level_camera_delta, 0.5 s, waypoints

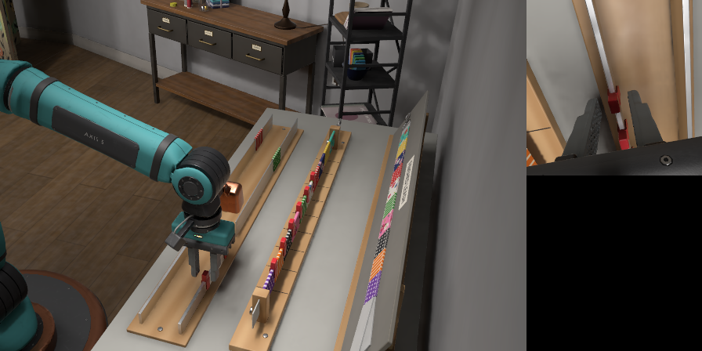R -97 751 840, 0 100 0, -96 0 30, 30. Camera 799, 1 53 85, 100 -2 0

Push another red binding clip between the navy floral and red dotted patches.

R500503500500500500477
